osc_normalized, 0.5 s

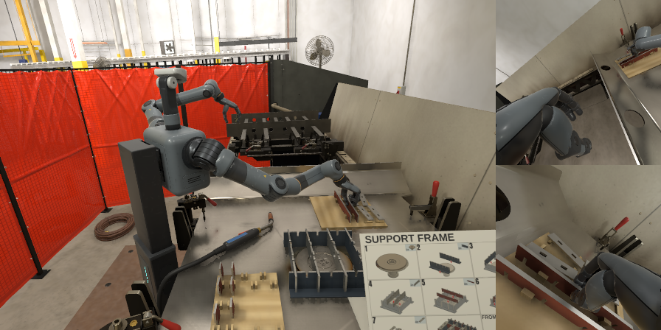R 729 -415 51, -1 1 -100, 75 -66 -2, 0, tips 17 38 123, 24 55 125, 6 55 124, -13 40 62. L 515 240 425, 0 -1 -100, -92 39 0, 45, tips 17 -16 123, 26 -78 125, 6 -77 125, -15 -78 121. Base. Camera -402 -1074 714, 58 75 -34, 78 -63 -5

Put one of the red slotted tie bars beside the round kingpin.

[-0.004, 0.000, 0.279, 0.000, 0.000, 0.000, 0.99, 0.000, 0.000, 0.000, 0.000, 0.000, 0.000, 0.000, 0.000, 0.000, 0.000, 0.003, -0.018, 0.000, 0.000, 0.000, 0.000, 0.000, 0.000, 0.07, 0.000, 0.000, 0.000, 0.000, 0.000, 0.000, 0.000, 0.000, 0.000, 0.000, 0.000, 0.000, 0.000, 0.000, 0.000]
